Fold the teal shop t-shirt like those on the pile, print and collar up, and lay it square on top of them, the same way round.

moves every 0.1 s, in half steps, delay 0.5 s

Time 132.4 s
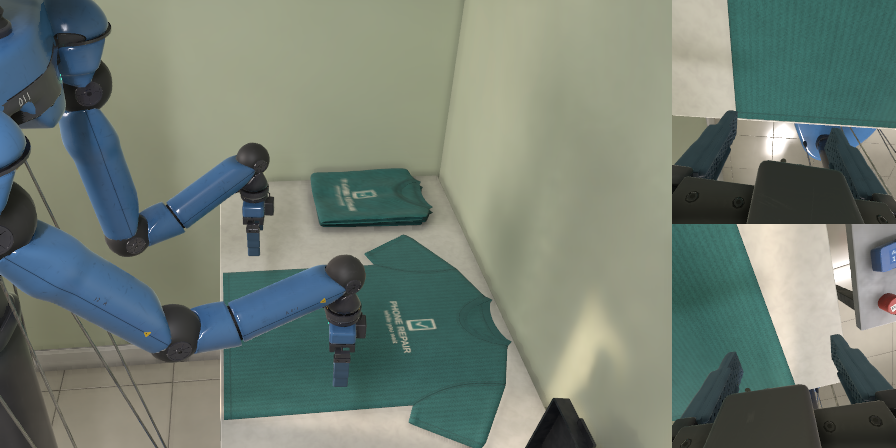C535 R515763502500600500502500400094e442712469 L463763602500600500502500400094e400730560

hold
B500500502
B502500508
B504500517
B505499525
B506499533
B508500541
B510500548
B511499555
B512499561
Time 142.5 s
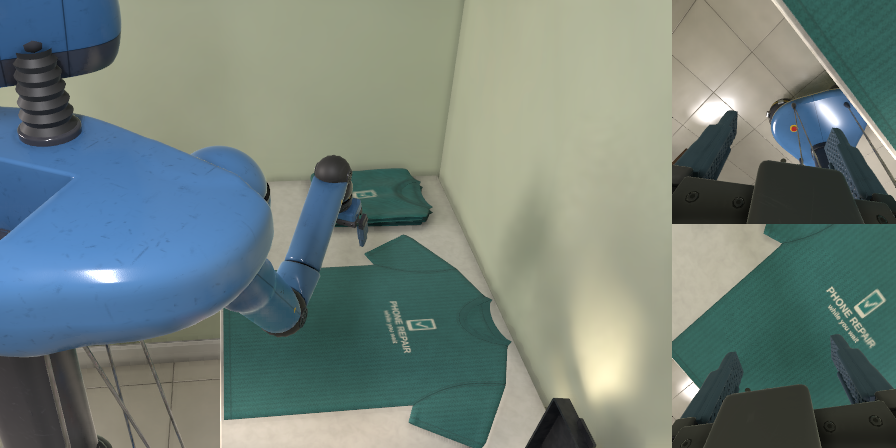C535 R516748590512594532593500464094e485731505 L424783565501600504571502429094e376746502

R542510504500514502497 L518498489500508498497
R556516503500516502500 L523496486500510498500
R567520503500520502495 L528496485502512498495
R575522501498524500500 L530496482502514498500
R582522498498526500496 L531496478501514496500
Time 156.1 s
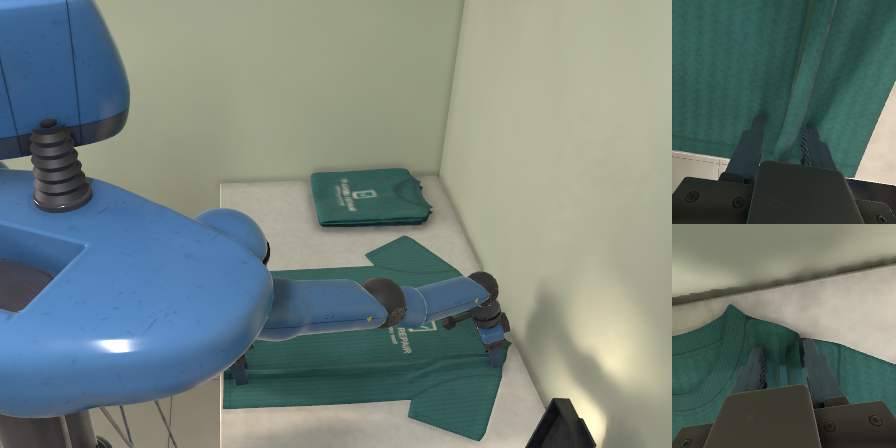C535 R609807553530595505514501401040e533724505 L461808534517598503514500401040e382771498

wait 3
R496512499500500502494 L500504500500500500494
hold
R496510499 L502506500
R498510500
hold
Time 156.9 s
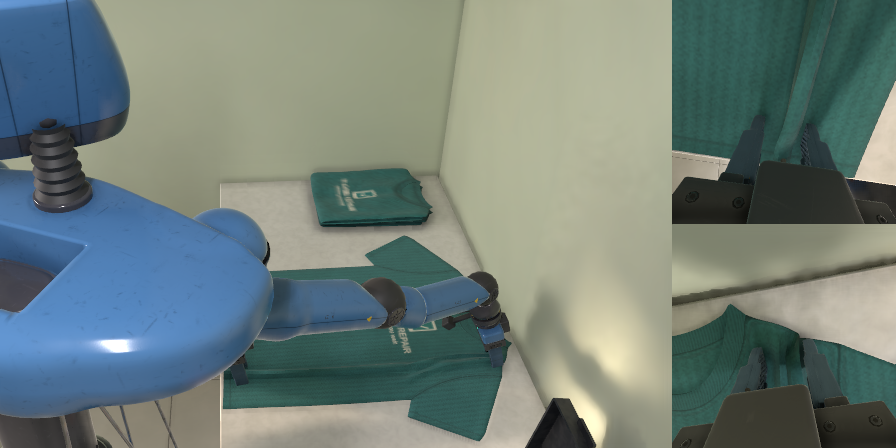C535 R609807553530595505514501401040e533724505 L461808534517598503514500401040e382771498

hold
R498510500498500502494 L500506502500500502494
hold
R498510500500500500500
hold
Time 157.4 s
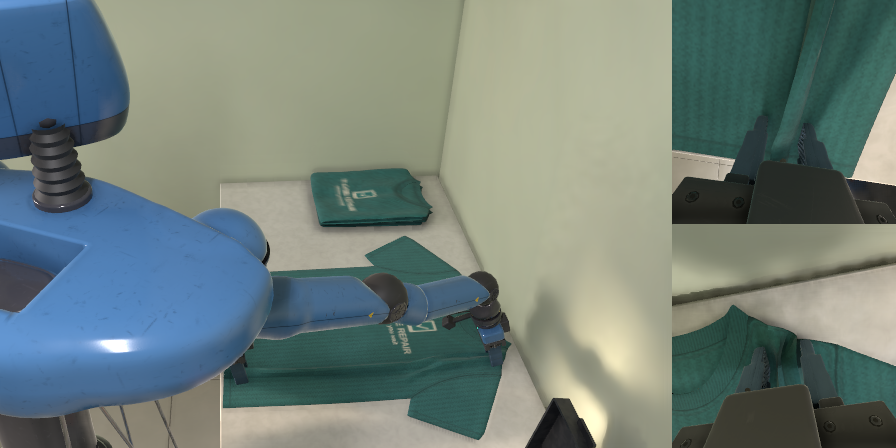C535 R609807553529596505514501401034e534721506 L461808534517598503514500401034e382771498

R498510498500500500495 L502504500500500500495
R498510498
R498510498500500502497 L502506500500500500497
hold
R498510498498500500496 L500504500500500500497
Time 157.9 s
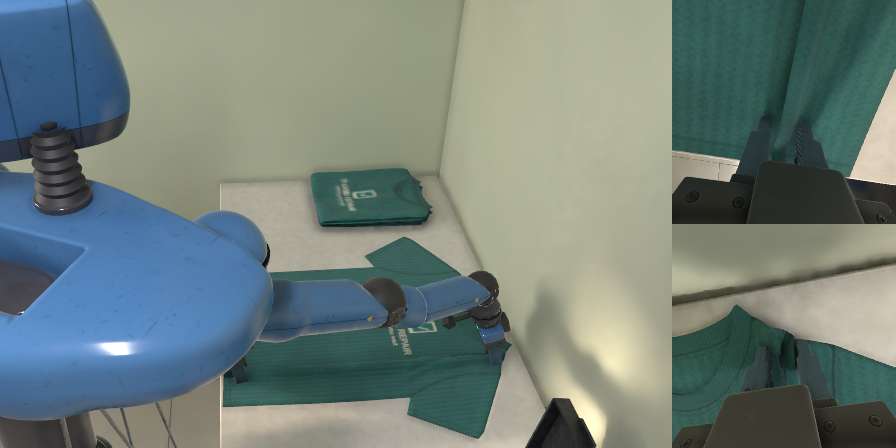C535 R609807554529596504514500401029e533724506 L461808534517599503514500401028e383772498

hold
R496512497 L502506500498500500497
R496512497500500502500
R496510497500500502494 L500506500500500502497
hold
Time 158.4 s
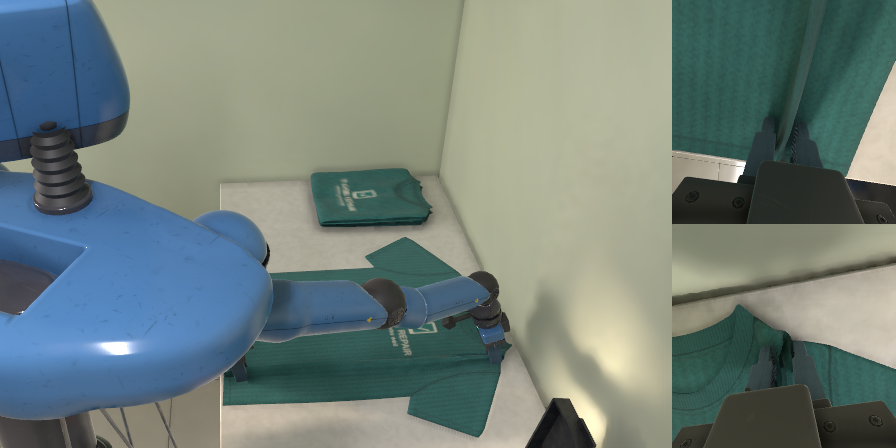C535 R609807553529596505514501401017e533724505 L461808534517598503514500401018e383772498

R498512498 L502504500500500500497
hold
R496512497500500500496 L500506500500500500497
R498512498
hold
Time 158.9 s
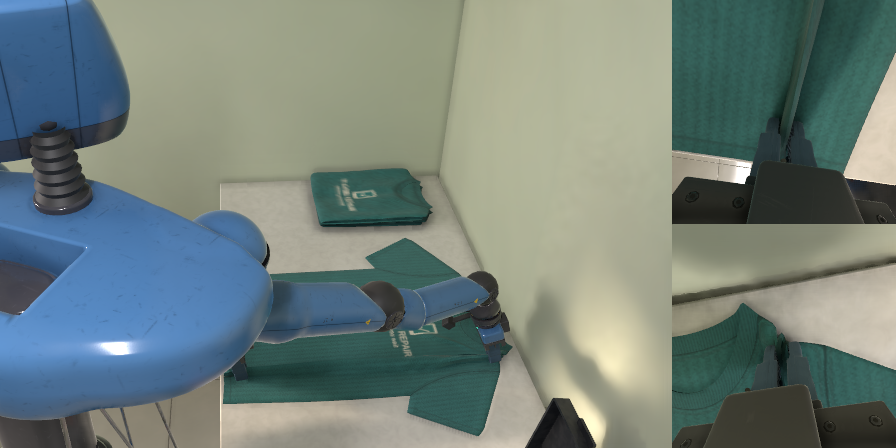C535 R609807553529596505514500401012e532726505 L461808534517599502514500401012e383772498

hold
hold
hold
hold
hold
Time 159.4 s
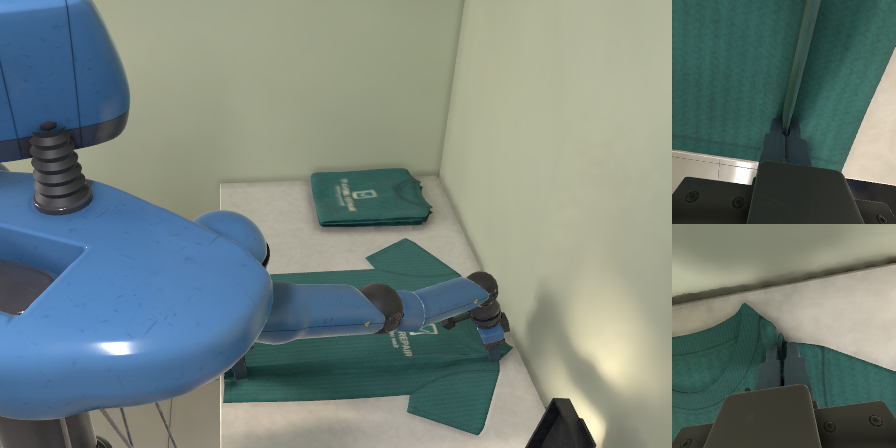C535 R609807553529595505514501401008e532727505 L461808534517598503514500401005e382772498

hold
hold
hold
R498510498
hold
R498512498
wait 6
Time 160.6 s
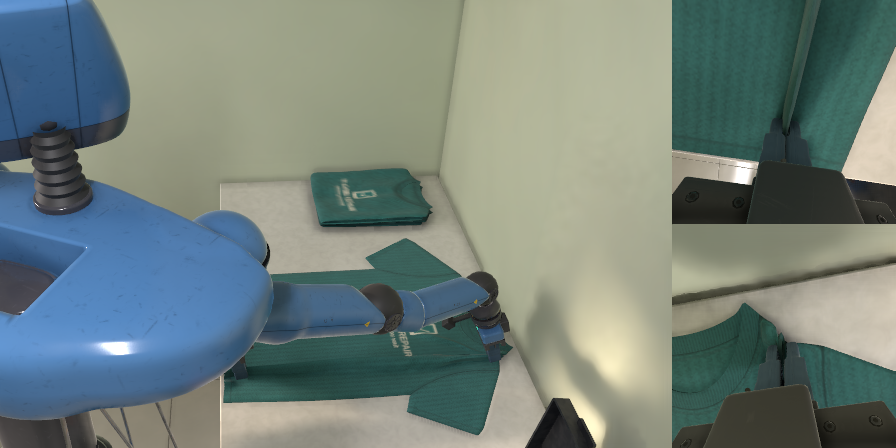C535 R609807553529595505514501401008e532727505 L461808534517598503514500401005e382772498

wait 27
R496512497
hold
hold
R498512498498500502500
hold
hold
hold
hold
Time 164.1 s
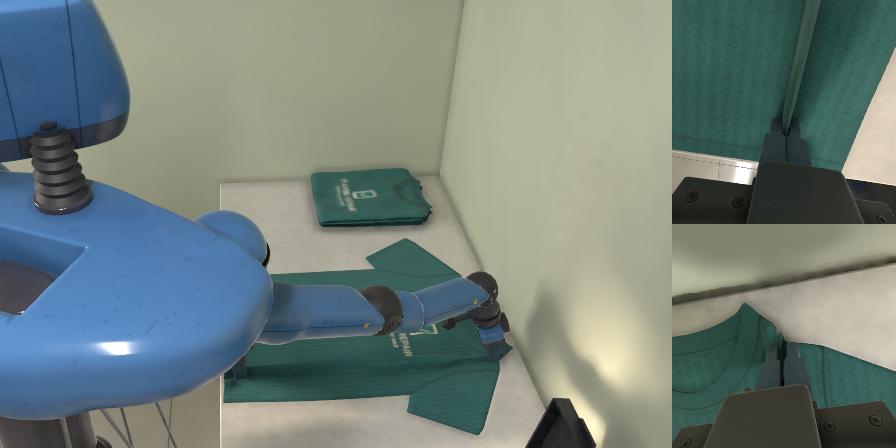C535 R609807553530595505514501401008e531728504 L461808534517598503514500401005e382772498

hold
R498510500500500500500e509476506 L502504502
R499508504502500500500e507478506 L501502506502500500500
R498504508504500501500e495512495 L500496510
R498496512506500499500e482542488 L500488512504500499500
R496488518511500498500 L498482518509500498500
R496480522513500498495 L496478520511500498500
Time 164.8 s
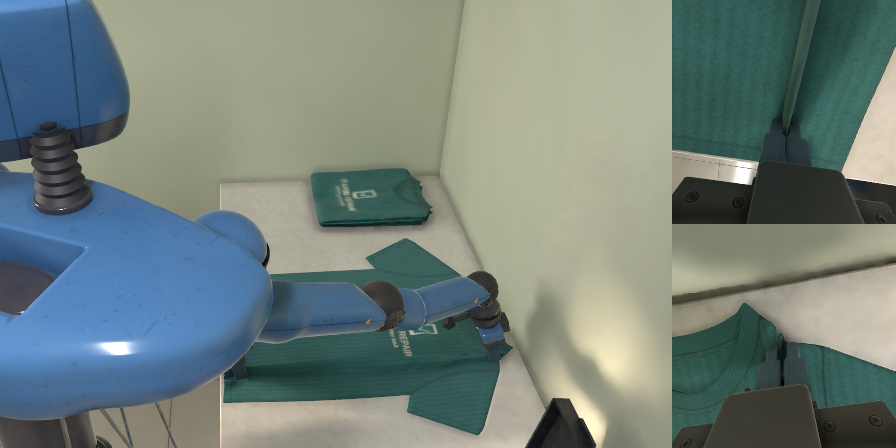C535 R609807553529595505514500401008e532726505 L461808534517598503514500401005e382772498

R495474524513500498500 L495474524511500498500
R495470525513500498500 L497470526511500498500
R494468527515500499500 L496470530513500498500
R496468532517500497500 L496468532515500499500
R495468534515500497500 L496466532513500498500
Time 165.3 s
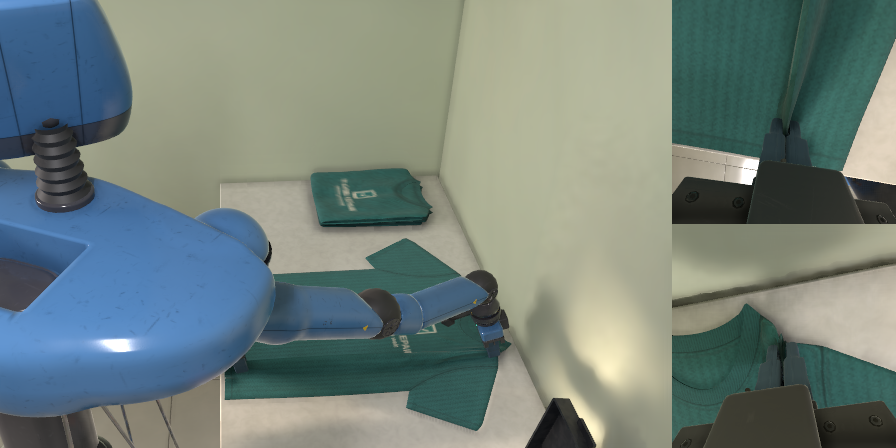C535 R609805557530595512514508401007e529731503 L460804538518598508514506401005e382772498

R497464534515502499500 L496464532513502497500
R497464534515502499500 L493464533513502497500
R495464534515500499500 L493464533513500498500
R495464534515500499500 L495464534513500498500
R495464534515502499500 L495464534513502497500
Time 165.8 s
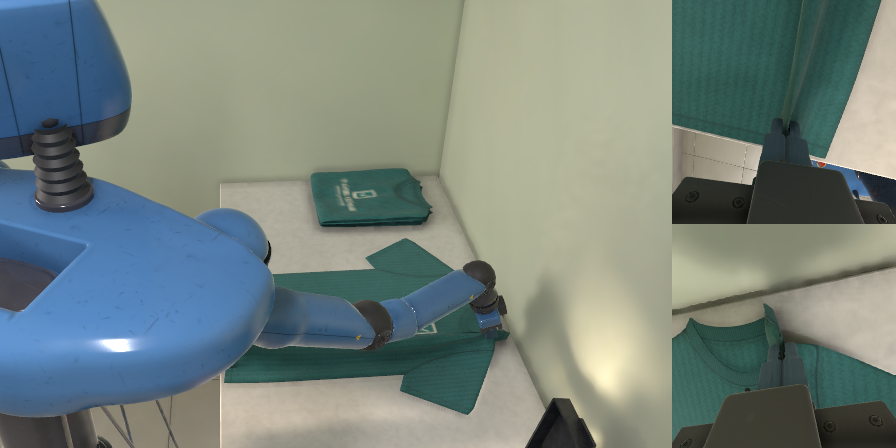C535 R607796565532592524514521403005e526736502 L459795546520596519514517402005e383771499

R497462534513502498500 L495464534511502496500
R495464534511500498500 L495464536511500498500
R495462536511500498500 L493462535511500498500
R497462536510500500500 L493462533511502498500
R497460536510500500500 L495462536511502498500
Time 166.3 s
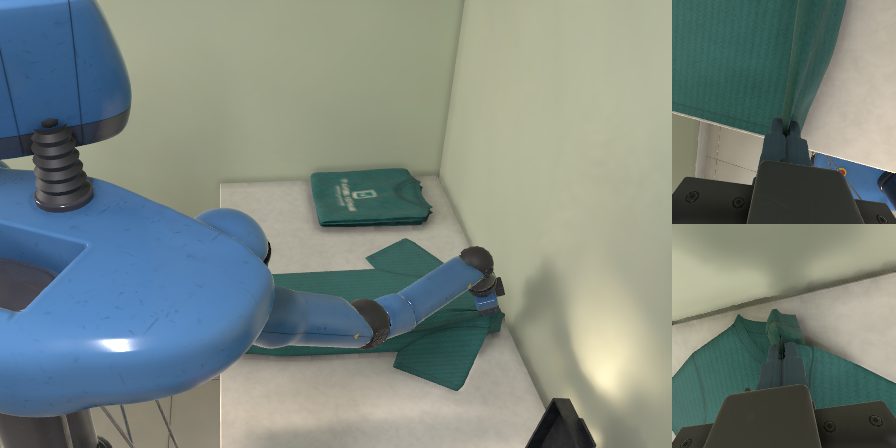C535 R606787574533588534513532406005e525735503 L458787554523593529514527405005e385771501

R495462536510502500500 L495462536511502498500
R495462536510502500500 L495462536511502496500
R495460536508500500500 L492462537511500496500
R495462536508500500500 L493462535509500498500
R494460538509500498500 L495460536509502498500
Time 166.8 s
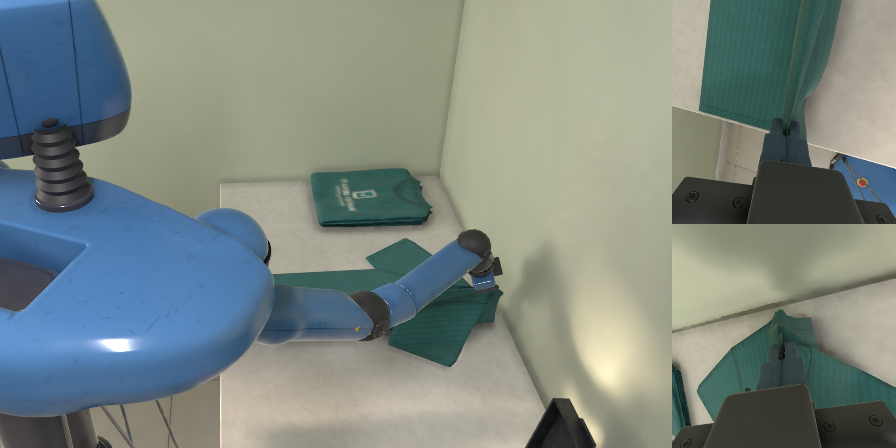C535 R605777584533584543513541410005e525733506 L456776564525589538513536408005e387770504

R494462538508500500500 L494460538509502498500
R497460536508502500500 L495462536509502498500
R495462534506502499500 L493464533509502498500
R496464532506500499500 L493466533509502498500
R496468530 L494468529507502497500
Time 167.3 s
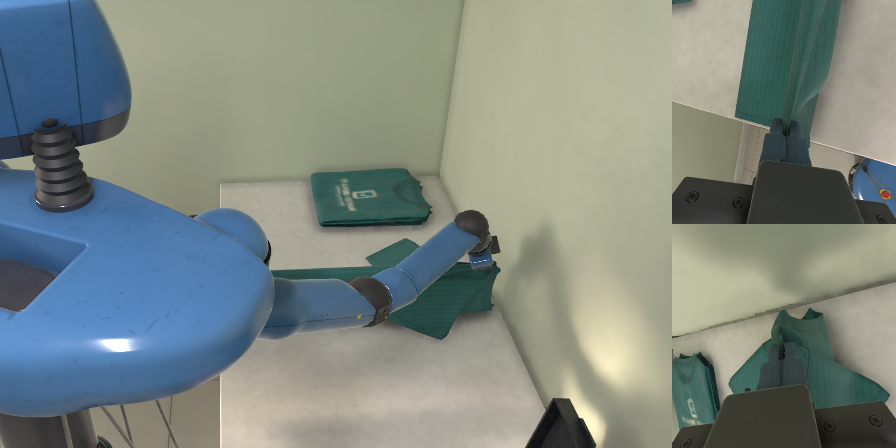C535 R604766595534580549513548413005e526727511 L455765575529584546513544411005e391767510

R497472526504500501500 L495472525505502497500
R498476520 L496476522505500497500
R499480516 L497482516504500499500
R498486512502500498500 L498486510
R499492506 L499490506
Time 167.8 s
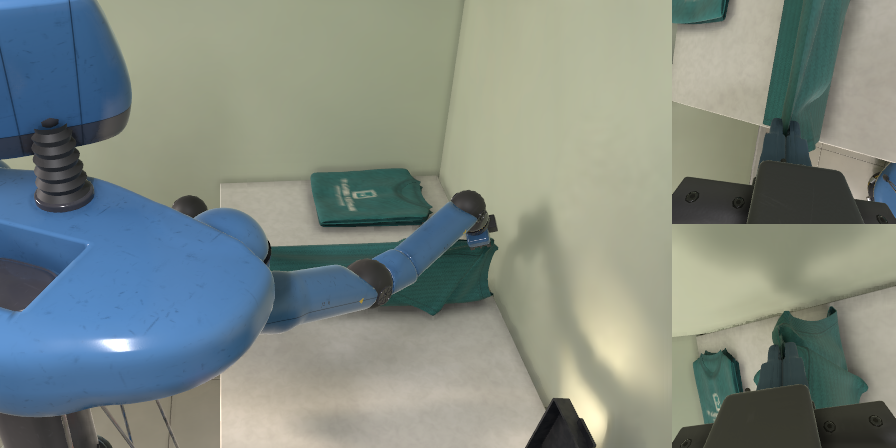C535 R603757603534577553512553416005e526720515 L453756584531580551512550414005e393765515

R500496502
hold
L498500500
hold
hold
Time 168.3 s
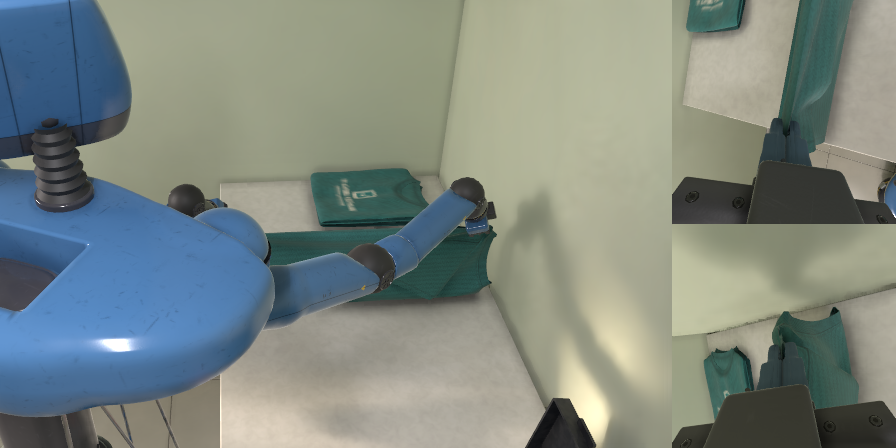C535 R602752608534576554512554417005e527714518 L453751589533578553512552416005e395763518

hold
hold
R500498498 L498498498
hold
hold
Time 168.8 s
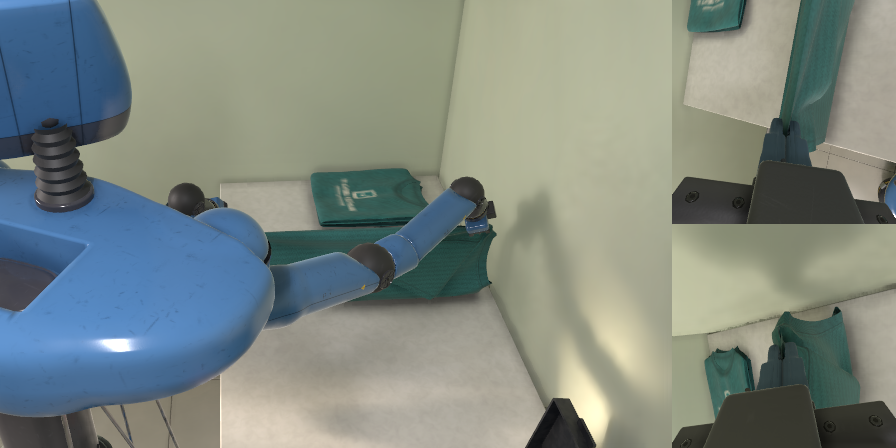C535 R602751608534576555512554417005e527713518 L453751589533578553512552416005e395763519

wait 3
L500500498
R501500496 L501502494
R502502492 L500504492
R502506490 L500506488
R501508486500500500500 L501510484
R502510482 L502512482500500502500
R504512480498500500500 L502514480498500502500
R504514478 L502516478
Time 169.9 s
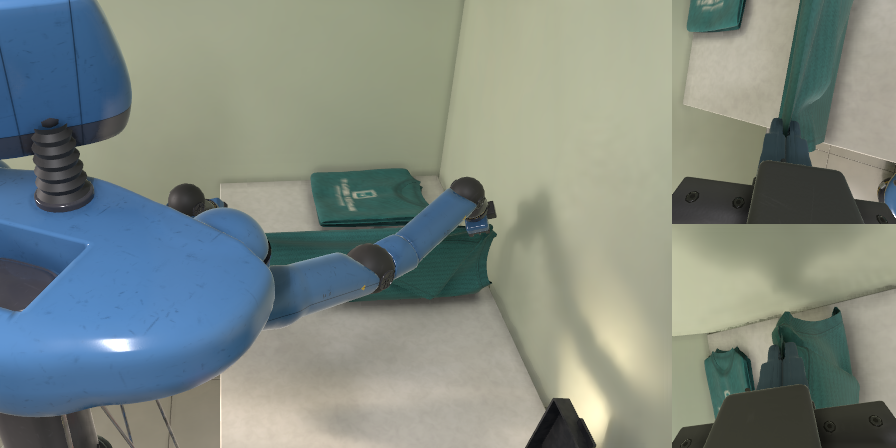C535 R602751608534576555512554417005e527714518 L453751589533578553512552416005e395763518

R502518478 L503520476498498502500
R503520476500500500500 L503522474
R503524476498500500500 L503524474498498502500
R503524474498500500500 L501526476496498501500
R503526474498500502500 L501528474495500503500
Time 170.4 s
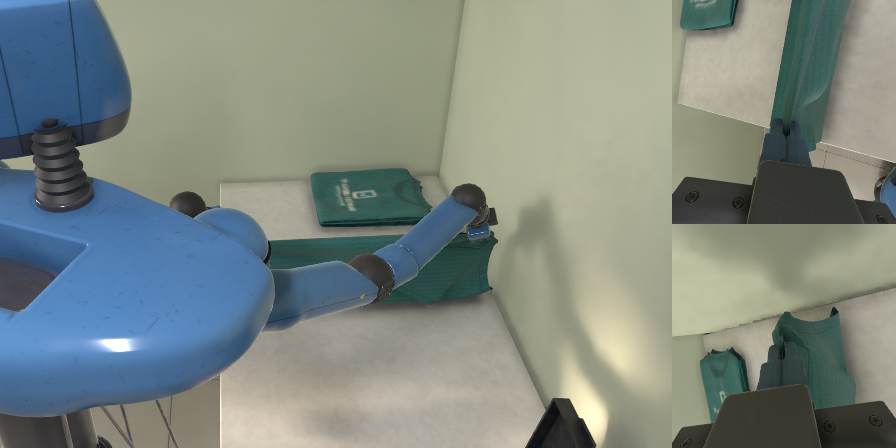C535 R603754604534577554512553416005e527718516 L453754584532579552512552415005e394765515

R503528474 L503526474497498504500
R503528474498500500500 L503526474497498504500
R503528474498500500500 L503528474496498501500
R503526474 L503526476496498501500
R505526476500498502500 L501526474495500503500
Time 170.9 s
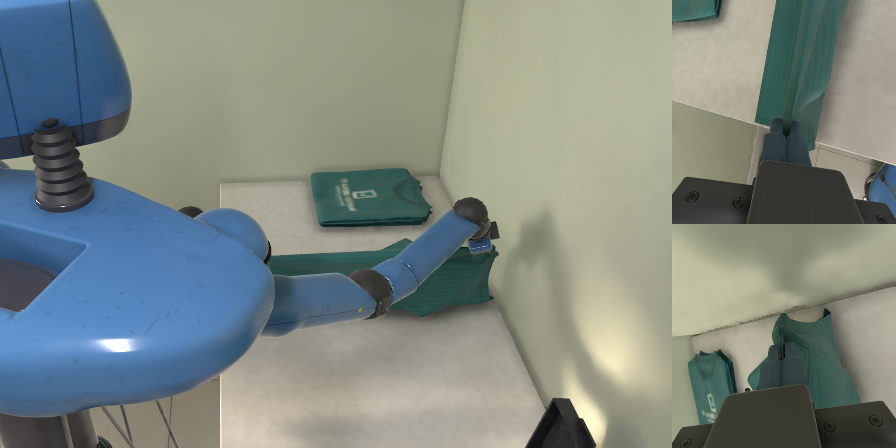C535 R604761597534578552512551415005e526726511 L454762577530581550512549414005e390768509

R503528476498498502500 L501526474497500504500
R503526474 L503528474497498504500
R503526474498500500500 L503528474495498503500
R503528474 L503526476495498503500
R503526476 L503526476496498501500
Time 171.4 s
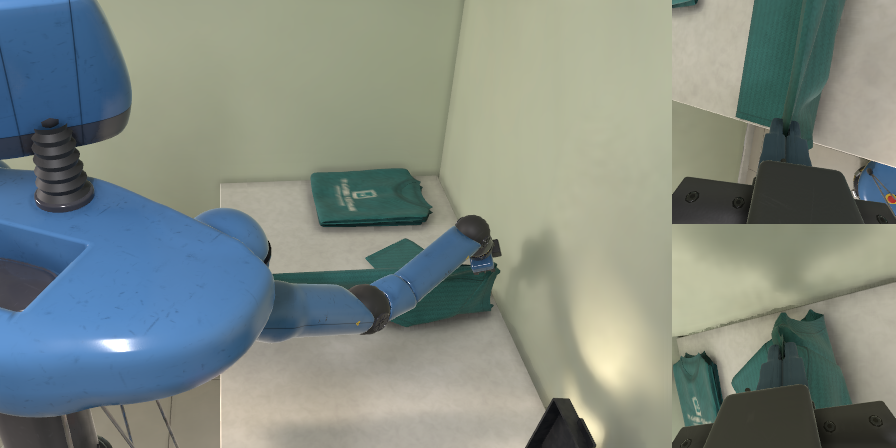C535 R604769590533579551512550414005e526732507 L455769570527583548513546412005e388769505

R503528476498500500500 L503528474495498503500
R503526474498500502500 L502526472495498503500
R504524472498500502500 L502524472495498503500
R504524472 L504524472495500503500
R504522472498500500500 L504522472493500503500
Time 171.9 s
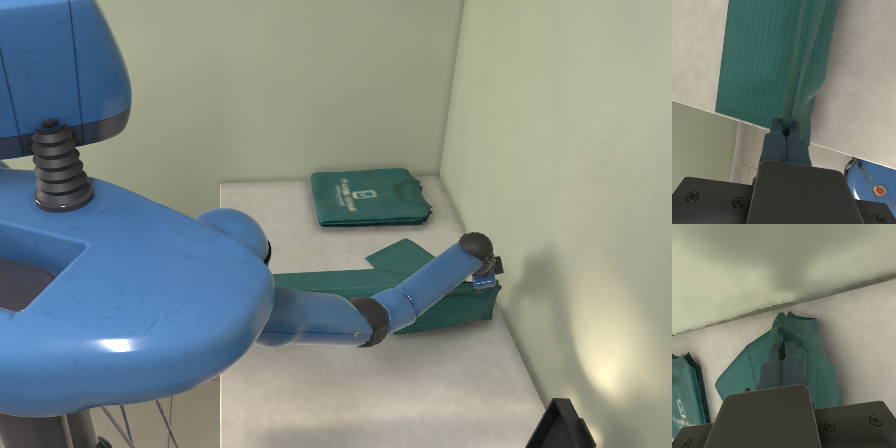C535 R606777583533580550513548413005e525737502 L456777563524586545513544411005e385770501

R504520470 L502522470491498502500
R504520468498500502500 L504522468491498502500
R504520468498498502500 L504520468491498502500
R504520470 L504518468491498502500
R504522468498500500500 L502520470491500502500
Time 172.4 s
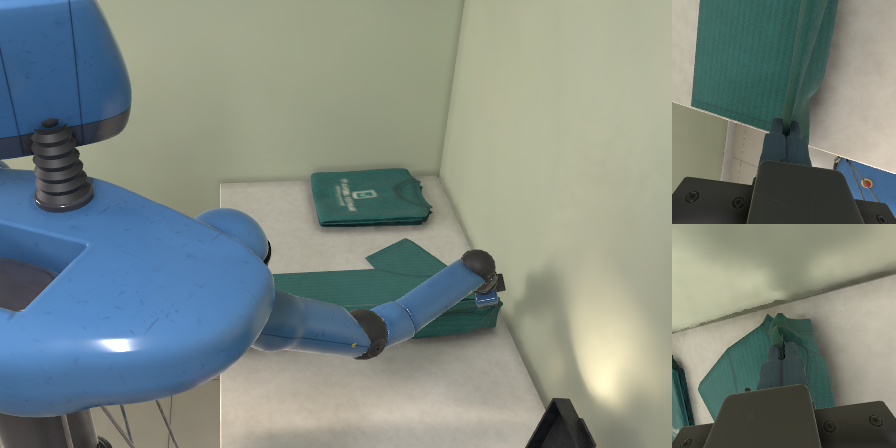C535 R607784576532582548512547412005e524740498 L457784556521588542513540409005e383771498

R504520468496500501500 L502522470491500502500
R504520470496500501500 L504522468491500502500
R504522470496500501500 L504520470493500503500
R504522470496500501500 L504520470494498501500
R504520470496500499500 L504522470492498500500
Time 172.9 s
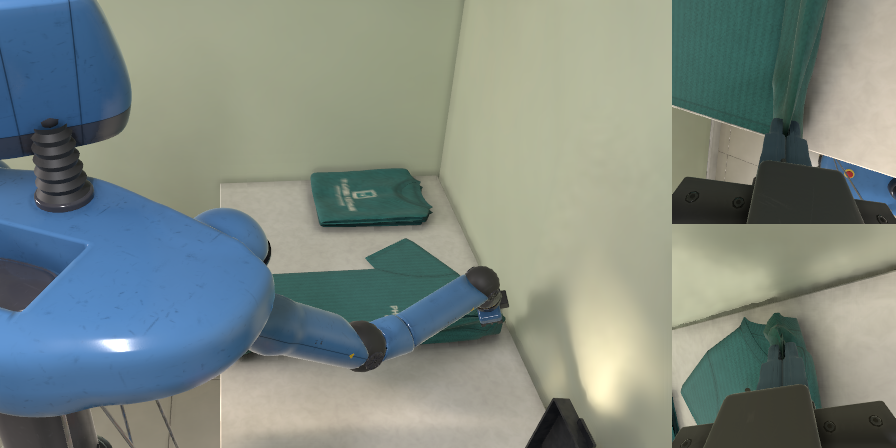C535 R608789568531583547513545412005e524743495 L459790548518592536514533407005e383771497

R504520472496498499500 L502522472491500502500
R504520472496498501500 L502520472491500502500
R503520474494500501500 L503518474492500500500
R503518476494500501500 L503518476492500500500
R502516480496500501500 L502516478494500501500
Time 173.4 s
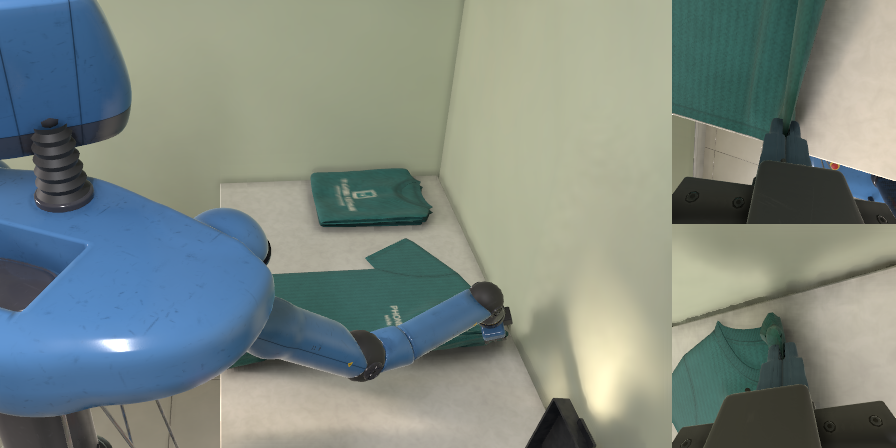C535 R609796559530585543513541410005e523746490 L460796539516594529514526405005e382772495

R502514482496500501500 L502514482494500501500
R503512484 L501512484494500501500
R503508486496500499500 L500508488
R502504490 L502506492498500500500
R501502496 L501504496498500500500
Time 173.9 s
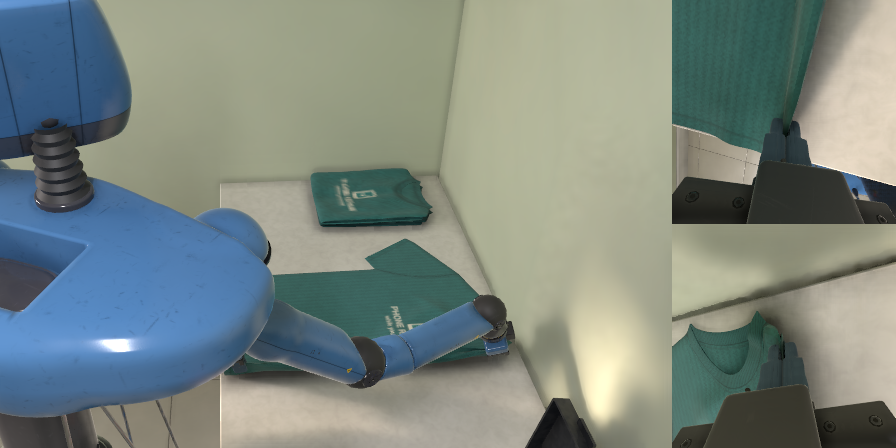C535 R610801552529587540513537408005e524747489 L461801532515596522514520403005e381772494

hold
R500500500
hold
hold
hold
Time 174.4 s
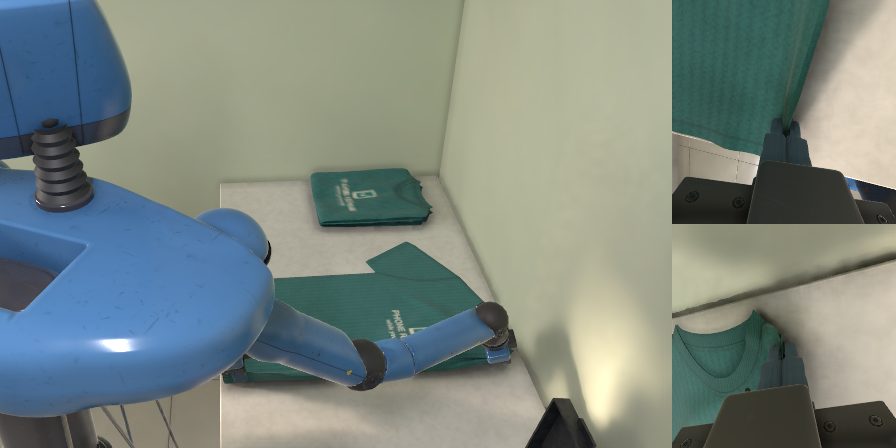C535 R610804548529588537513535407005e524747487 L461804529515597518514516402005e380772494

R501498496500500500510 L499500496498500500505
R501496494500500500520 L499498494498500500520
R500496492 L500498492498500500500
R500496490498500500533 L502498492496500499533
R502496488 L502498492
R502494490500500500526 L502498492496500501529
R500494490 L500498492
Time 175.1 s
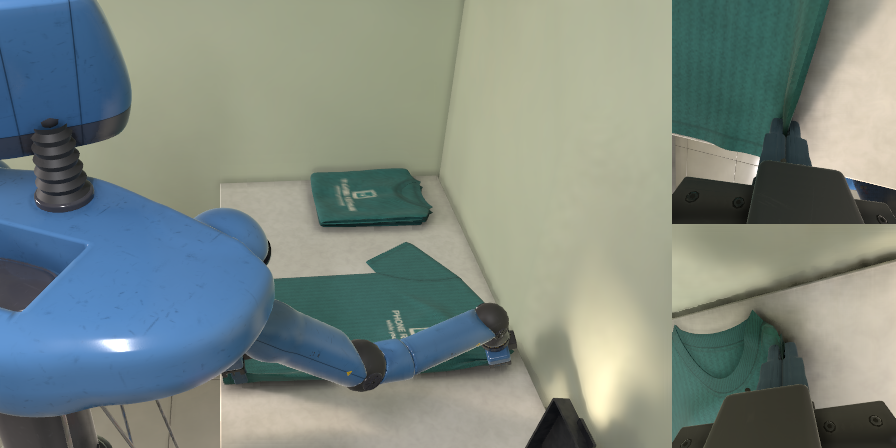C535 R611804548529588537513535407005e524747487 L461805528515597517514515402005e380772494

R500496488500500500511 L500498492496500499512
R500498488 L502498492
R502496488500500500507 L501498494496500499507
R502494490498500500500 L501496494496500499500
R502494490 L501496494496500499500
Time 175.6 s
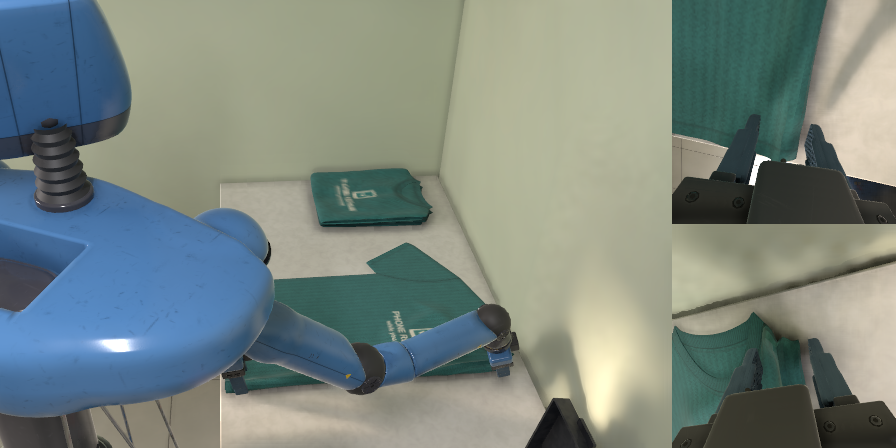C535 R611803545529588537513534407050e523748486 L462804526515598514514512402049e381772494

R500492492498500500500 L501494494496500499500
R500490492496500499500 L499492496496500499500
R499484494494500499500 L499484496496500499500
R501478496492500498500 L501478496496500499500
R501474496493500496500 L500474498496500499500
